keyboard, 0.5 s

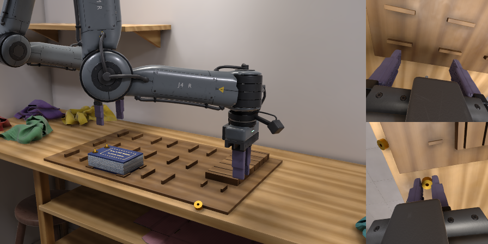R 142 367 870, 1 100 1, 52 -1 86, 20. L -266 362 1352, 0 100 0, -54 0 -84, 94. Base. Camera 452, 0 27 96, 100 0 0

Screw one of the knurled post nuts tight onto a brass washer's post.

R> a102 r8 w56 q8 x7
